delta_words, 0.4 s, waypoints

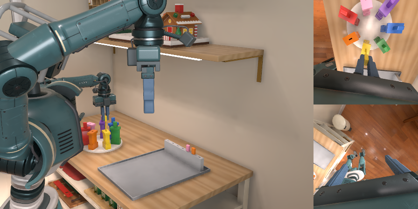R -18 197 703, 0 100 0, 1 0 -100, 110. L -272 554 1630, 0 100 0, 88 0 47, 11. Base. Camera 737, 0 28 96, 100 1 0

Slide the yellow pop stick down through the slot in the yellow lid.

R right 0 L down 29 close 11 B500500500
